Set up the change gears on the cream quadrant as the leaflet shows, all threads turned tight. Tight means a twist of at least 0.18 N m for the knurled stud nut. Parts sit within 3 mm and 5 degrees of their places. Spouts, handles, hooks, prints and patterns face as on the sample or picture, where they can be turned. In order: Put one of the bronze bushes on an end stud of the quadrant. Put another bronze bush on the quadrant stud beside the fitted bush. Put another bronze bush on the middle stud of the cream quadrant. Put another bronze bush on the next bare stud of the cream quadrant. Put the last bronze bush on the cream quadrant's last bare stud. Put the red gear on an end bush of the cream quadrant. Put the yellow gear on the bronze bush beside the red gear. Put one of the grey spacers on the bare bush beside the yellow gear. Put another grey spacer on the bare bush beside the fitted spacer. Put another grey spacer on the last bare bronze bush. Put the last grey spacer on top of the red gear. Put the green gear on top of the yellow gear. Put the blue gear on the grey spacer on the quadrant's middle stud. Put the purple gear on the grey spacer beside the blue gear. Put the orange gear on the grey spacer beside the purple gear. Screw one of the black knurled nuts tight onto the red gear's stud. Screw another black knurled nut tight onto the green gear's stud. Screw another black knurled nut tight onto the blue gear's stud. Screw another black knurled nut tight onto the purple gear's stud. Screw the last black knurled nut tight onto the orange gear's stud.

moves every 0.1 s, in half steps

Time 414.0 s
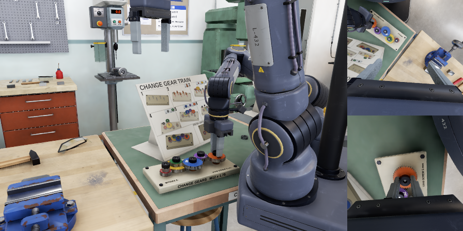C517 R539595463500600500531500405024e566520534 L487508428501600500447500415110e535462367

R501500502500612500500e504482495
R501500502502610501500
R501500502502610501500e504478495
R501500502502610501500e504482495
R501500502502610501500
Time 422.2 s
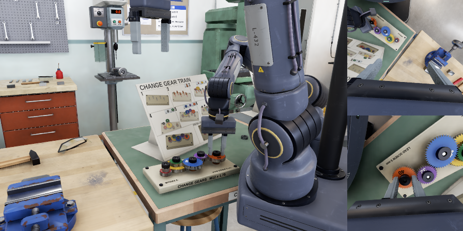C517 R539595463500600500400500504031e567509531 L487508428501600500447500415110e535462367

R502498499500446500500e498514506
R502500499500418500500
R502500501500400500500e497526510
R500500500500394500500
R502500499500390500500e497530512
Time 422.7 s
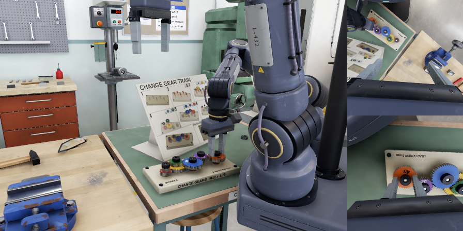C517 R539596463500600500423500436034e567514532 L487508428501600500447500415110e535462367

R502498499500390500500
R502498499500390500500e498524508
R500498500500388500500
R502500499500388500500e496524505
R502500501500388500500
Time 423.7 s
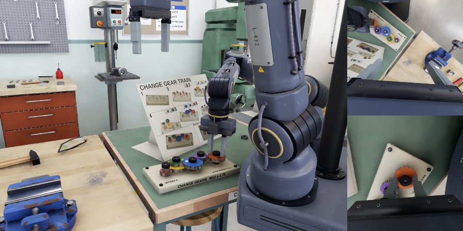C517 R539595463500600500590500457034e566524535 L487508428501600500447500415110e535462367

R500500500500392500500
R501500498500392500500e497520503
R502498499500390500500
R502498499500392500500e499518504
R502498501500388500500
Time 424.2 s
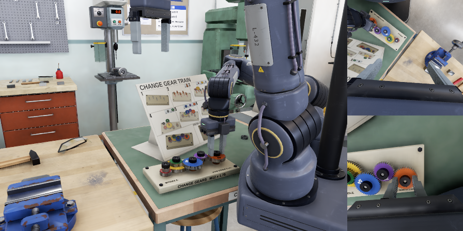C517 R539595463500600500586500552034e565529536 L487508428501600500447500415110e535462367

R502500501500392500500e499516502
R502500499500392500500
R502500499500388500500e499520504
R502498499500390500500
R502498499498390499500e501514502
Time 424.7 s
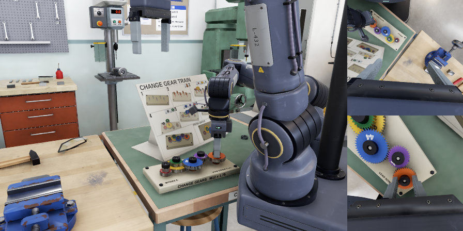C517 R539595463500600500503500600034e565532536 L487508428501600500447500415110e535462367

R500498500500392500500e499514502
R500500500500394500466
R502500499500408500500e499510502
R502500499498428499500
R502498499500460500500
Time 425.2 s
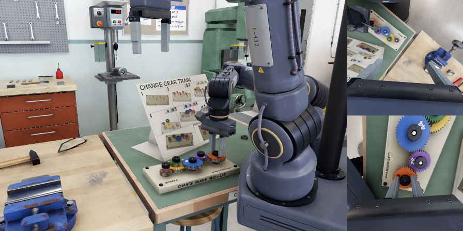C517 R539595463500600500427500568025e565535537 L487508428501600500447500415110e535463367

R500498500500484500500
hold
hold
hold
hold
R500498500500528500500e501504502
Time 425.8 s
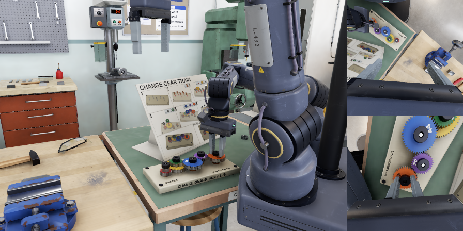C517 R539595463500600500423500563025e565535536 L487508428501600500447500415110e535463367

R500498500500558500500
R500498500500584500500e502492501
R500498500502600501500e501490502
R500500500502610501500
R500500500502612501500e500488500
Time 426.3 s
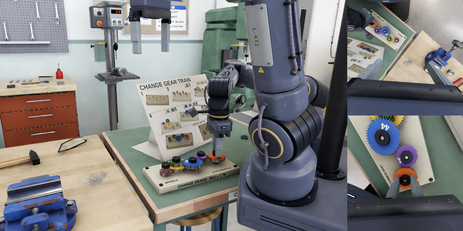C517 R539596463500600500493500600025e565533536 L487508428501600500447500415110e535462367

R499500502502614501500
R499500502502612501500e501488498
R499500502502612501500
R499500502502612501500e501486498
R501500502502612501500
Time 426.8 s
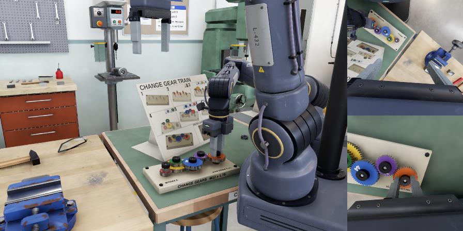C517 R539596463500600499581501559025e566530536 L487508428501600500447500415110e535462367

R501498502502614501500e499488496
R501498502502612499500
R501498502502614499500e499484496
R501498502502610499500
R501500502502612501500e501484496
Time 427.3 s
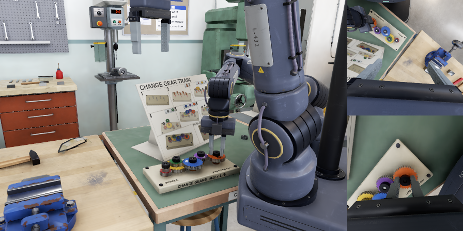C517 R539596463500600499594500465025e566525535 L487508428501600500447500415110e535463367

R501500502502610501500
R501500502502612501500e501486498
R501500502502612499500
R501500502502612499500e499484496
R501498502502612501500
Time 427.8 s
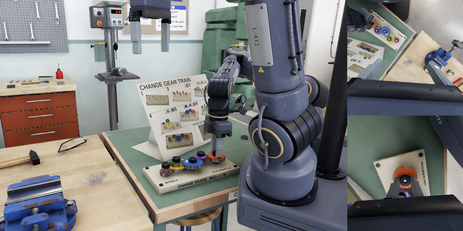C517 R539596463500600500522500402025e566521534 L487508428501600500447500415110e535462367

R501498502502610501500e502482494
R501498502502612501500
R501498502502612501500e502478494
R501498502502612501500
R502498501502612501500e502478492
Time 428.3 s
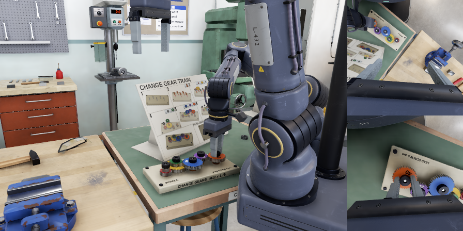C517 R539596463500600499429500429025e567516533 L487508428501600500447500415110e535462367

R502498501502610501500
R502498501502608501510e500480492
R502498501502592501506
R502498501500572500509
R502498501500542500500
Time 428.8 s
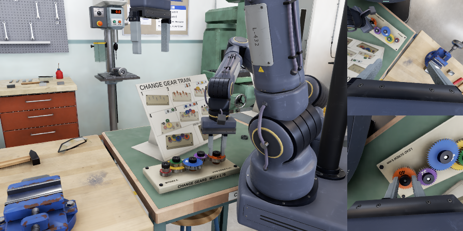C517 R539596463500600499400500502035e567511531 L487508428501600500447500415110e535462367

hold
hold
R502500501500494500500
R502500501500468500500e499512504
R501500498500436500500
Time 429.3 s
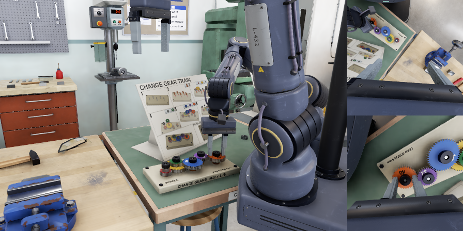C517 R539596463500600500401500490034e567511531 L487508428501600500447500415110e535462367

R501498498500410500500e496524507
R502498499500394500500
R502500501500384500500e497526510
R502500501500386500500e497526510
R502500499500386500500
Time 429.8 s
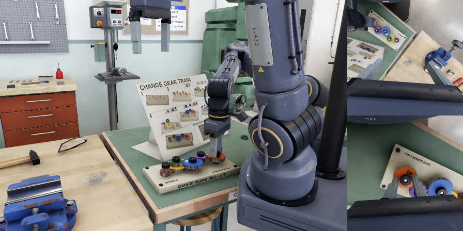C517 R539596463500600500453500412034e567517533 L487508428501600500447500415110e535462367

R502498499500386500500e496522505
R502498499500386500500
R502500501500384500500e498524506
R502500501500384500500
R502500499500384500500e497520503
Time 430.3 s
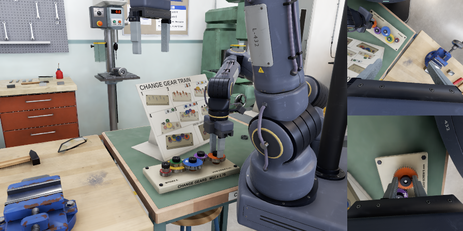C517 R539596463500600500552500415034e566522535 L487508428501600500447500415110e535463367

R501498498500384500500e495522503
R501498498500384500500
R502500501500386500500e499518504
R502500501500386500500
R502500499500386500500e497522503
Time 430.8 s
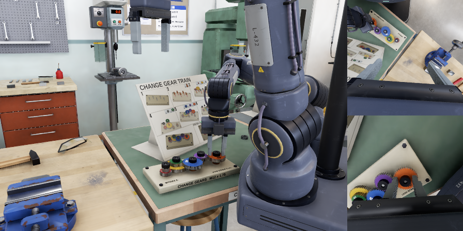C517 R539596463500600500600500503034e566526536 L487508428501600500447500415110e535462367

R502498499500386500500
R502498499500386500500e499520504
R502500501500386500500
R502500499498384499500e501514502
R501498498498386499500e499516502
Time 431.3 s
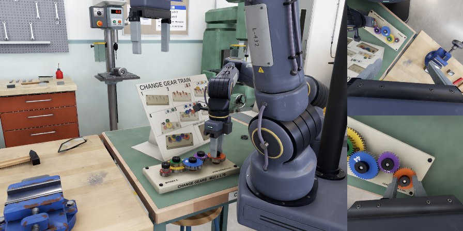C517 R539596463500600500549500587034e565530536 L487508428501600500447500415110e535462367

R501498498500384500500
R502500501500386500466e499512502
R502500501500400500500
R502498501499418502500e501516502
R501498498499452502500
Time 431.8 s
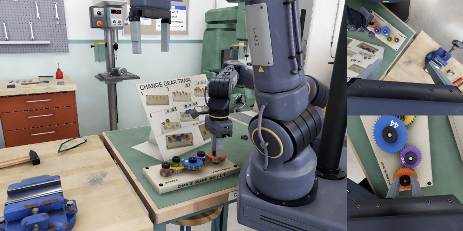C517 R539596463500600500464500593025e565534536 L487508428501600500447500415110e535462367

R502498501500482500500
hold
hold
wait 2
R502498501500528500500
R502498501500558500500
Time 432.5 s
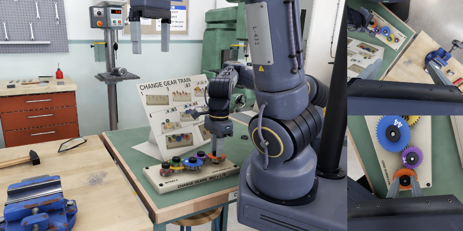C517 R539596463500600500467500594024e565534536 L487508428501600500447500415110e535462367

R502498501500584500500e504488501
R502498501500602500500e504490501
R502498501500612500500e504488501
R502498501500612500500e502490501
R502498501500616500500
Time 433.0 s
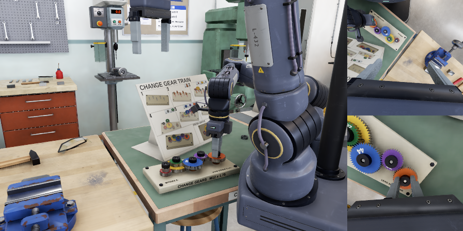C517 R539596463500600500552500585024e565531536 L487508428501600500447500415110e535462367

R502498501502612501500e499488498
R502498501502612501500
R502498501500612500500e501488496
R502498501500614500500
R502498501500612500500e501486496
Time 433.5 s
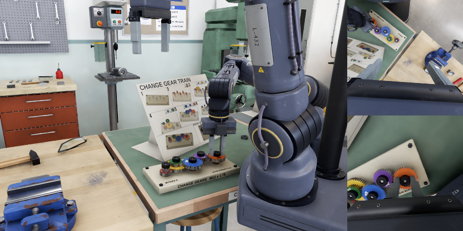C517 R539596463500600500600500500024e566527536 L487508428501600500447500415110e535462367

R502498501500610500500
R502498501500612500500e501486496
R502498501502610499500
R502498501501614498500e501484496
R500498500500612500500
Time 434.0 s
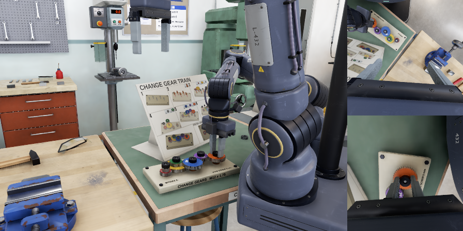C517 R539596463501600500554500416025e566523535 L487508428501600500447500415110e535462367

R500500500499612502500e504482495
R499500502502614501500e501484496
R499500502502610501500
R499498502502596501500e501484496
R502498501500574500500
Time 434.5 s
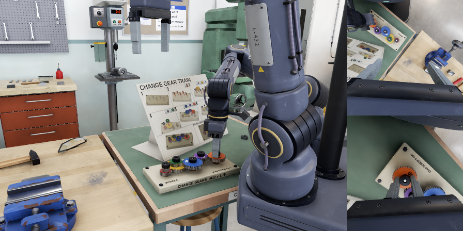C517 R538596463500600500462500407025e566518534 L487508428501600500447500415110e535462367

R504498501500542500500
hold
hold
hold
R504500501500516500500
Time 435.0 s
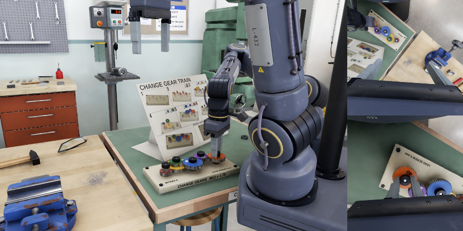C517 R538596463500600500446500416024e566517533 L487508428501600500447500415110e535462367

R504500501500528500500
R502498501502524501500
hold
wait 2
R502498501500502500510
R502498501500502500509
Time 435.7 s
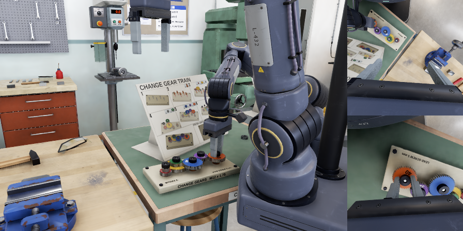C517 R539596463500600500436500424025e566516533 L487508428501600500447500415110e535462367

hold
hold
R502500499500500500500
R502500499
R502490499e503502503
